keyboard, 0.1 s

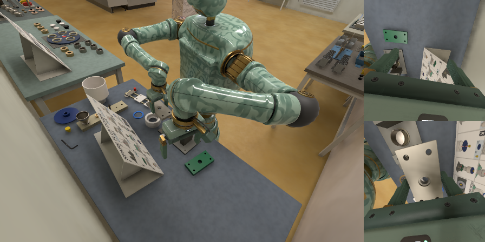R -69 606 658, 0 100 1, -76 1 -64, 70. L 31 464 324, 1 100 -1, -86 0 -51, 110. Base. Camera 792, 5 73 69, 100 -7 0

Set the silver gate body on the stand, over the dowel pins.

R> d7 f3 s9 q1 x10
